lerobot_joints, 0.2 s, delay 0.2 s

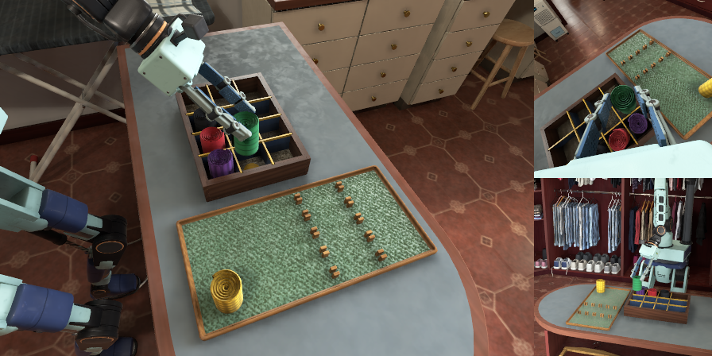R joints -2 20 12 131 68 -24 134, 555 27 178, 64 -18 -74, -28 -96 0, 51. Torso joints 373. Base. Camera 507 -398 567, 14 58 -80, 98 -19 3
{"j1.pos": -2.1, "j2.pos": 19.9, "j3.pos": 11.8, "j4.pos": 131.1, "j5.pos": 67.7, "j6.pos": -24.1, "j7.pos": 134.2, "grip.pos": 37, "t1.pos": 372.6, "forward.pos": 0.0, "left.pos": 0.0, "turn_left.pos": 0.0}

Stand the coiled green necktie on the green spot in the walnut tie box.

{"j1.pos": -12.1, "j2.pos": 22.9, "j3.pos": 16.2, "j4.pos": 126.9, "j5.pos": 81.1, "j6.pos": -30.9, "j7.pos": 128.8, "grip.pos": 31, "t1.pos": 372.6, "forward.pos": -0.1, "left.pos": 0.1, "turn_left.pos": 0.0}
